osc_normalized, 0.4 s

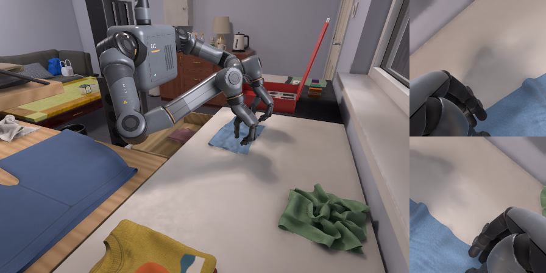R 528 -144 808, -25 4 -97, 96 -11 -25, 15, tips 17 31 124, 25 62 125, 6 64 125, -14 64 121. L 552 58 812, -25 -1 -97, -97 4 25, 15, tips 17 -31 123, 25 -62 124, 6 -63 124, -14 -63 121. Base. Camera 670 -877 1199, -32 82 -47, 93 37 0

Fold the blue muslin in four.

[0.013, 0.004, -0.007, -0.002, -0.013, 0.010, 0.66, 0.000, 0.000, 0.000, 0.000, 0.000, 0.000, 0.000, 0.000, 0.000, 0.000, 0.000, 0.000, 0.011, -0.007, -0.008, -0.007, -0.026, -0.001, 0.68, 0.000, 0.000, 0.000, 0.000, 0.000, 0.000, 0.000, 0.000, 0.000, 0.000, 0.000, 0.000, 0.000, 0.000, 0.000]
